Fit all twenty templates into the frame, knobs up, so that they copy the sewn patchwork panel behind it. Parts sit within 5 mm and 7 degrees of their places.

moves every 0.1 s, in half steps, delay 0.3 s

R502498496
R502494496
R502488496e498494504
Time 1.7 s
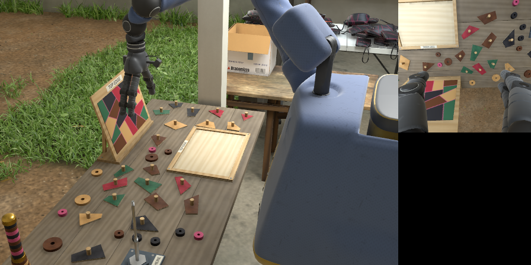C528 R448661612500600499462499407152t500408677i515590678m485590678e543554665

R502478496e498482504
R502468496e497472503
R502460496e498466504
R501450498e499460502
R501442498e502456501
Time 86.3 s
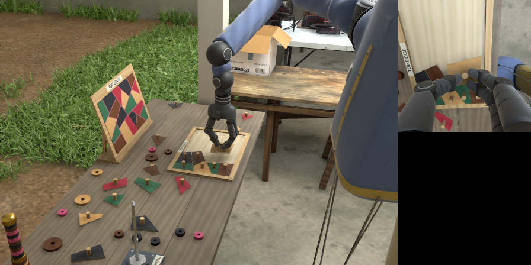C528 R522718635499600501592501461009t500484676i515515678m485515678e582583708

R502510496
hold
R501496498
hold
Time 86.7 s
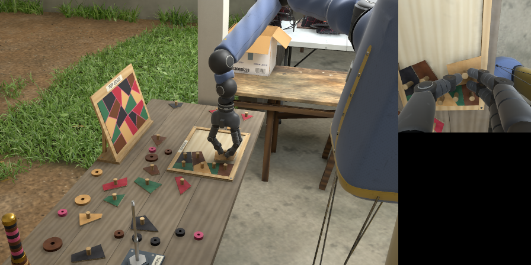C528 R524724632500600500593500464009t500484676i515515678m485515678e581587707

hold
hold
R501502498
R501506498500498500500
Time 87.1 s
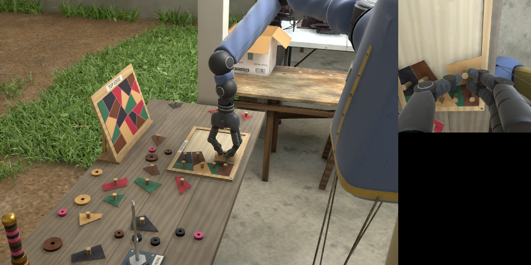C528 R524725632500600500593500464009t500484676i515515678m485515678e581588707

R501510498
R501510498
R502506496
R505502493
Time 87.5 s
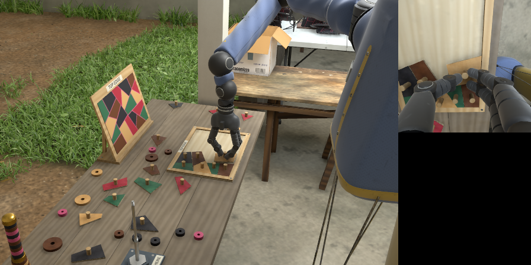C528 R524726632500600500593500465009t500484676i515515678m485515678e580588707

R505500493
R505500493
hold
R502500496t500501500
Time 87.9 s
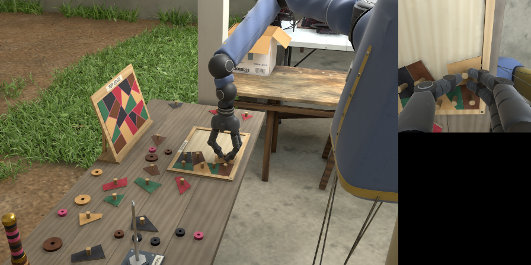C528 R524728631500600500594500465009t500484676i515515678m485515678e580589707

R502500496i500499500
R502500496t500499500i500501500m500501500
Rt500497500i500503500m500503500
Rt500496500i500504500m500504500
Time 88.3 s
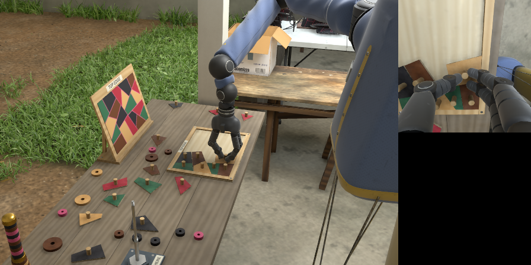C528 R525728631500600500594500465009t500484676i515515678m485515678e579589707

Ri500504500
Rt500498500m500503500
hold
Rt500499500
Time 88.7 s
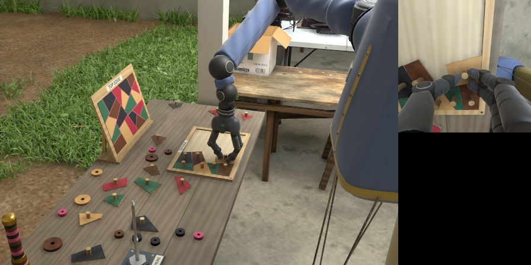C528 R525728631500600500594500465015t500481676i515518678m485518678e579590707

R503498499
hold
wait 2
R502488496
R502476496
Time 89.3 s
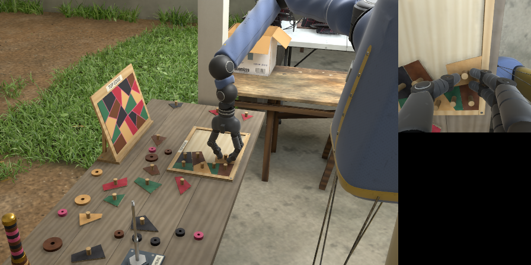C528 R525728631500600500594500465019t500479676i515520678m485520678e580590707

R499462497
R495452496
R479452487502498501500e486476496
R462460478503494499500
R430474465501490498500
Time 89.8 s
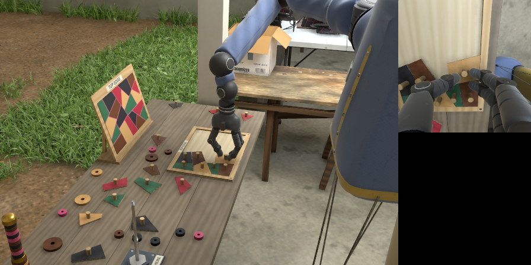C528 R525725631500600500593500465019t500479676i515520678m485520678e581588708

R406488455500488500500
R390494448500486500500e394496452
R385496444500486500500e388492441
R382496440502484501500e392492438
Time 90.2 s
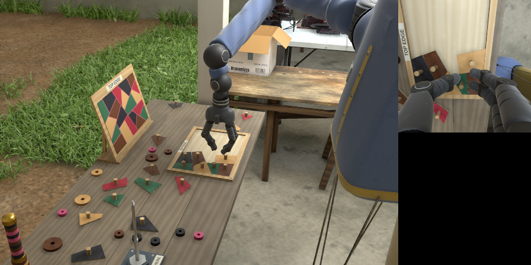C528 R516717627500600500595500468019t500479676i515520678m485520678e572584704

R384496441501484503500e401502435
R381492442499484502500e405498431
R383498443499486502500e411504428
R379494441501486503500e412500425
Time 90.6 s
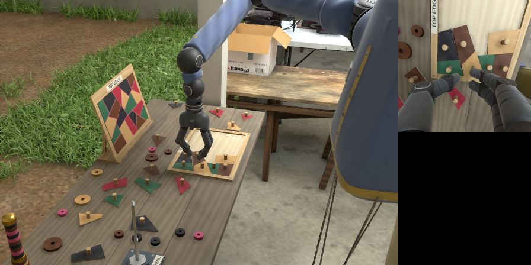C528 R492717616501600500598499478019t500479676i515520678m485520678e549583692

R381496442501484503500
R382494440501484503500
R382496440499484502500
R383494443498484504500e430504408
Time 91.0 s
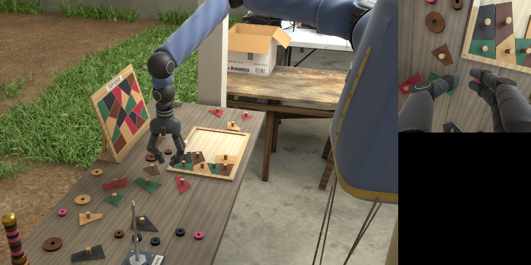C528 R467717604501600500599499489019t500479676i515520678m485520678e529582676

R388496447501486503500
R406494455501488503500
R427492463501490503500
R457498478
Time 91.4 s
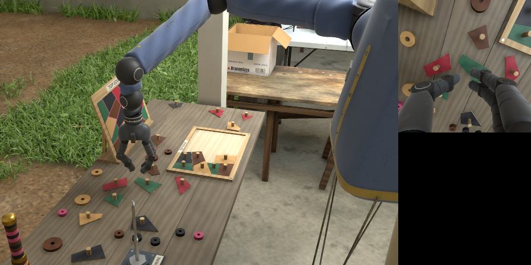C528 R442717592501600499600499501019t500479676i515520678m485520678e512582658

R479498489
R495496496
R501496498
hold
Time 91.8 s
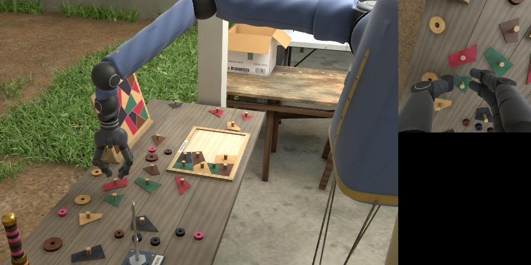C528 R426717584501600500600499508019t500479676i515520678m485520678e503583643

hold
R501508509
R500520522
R500536532
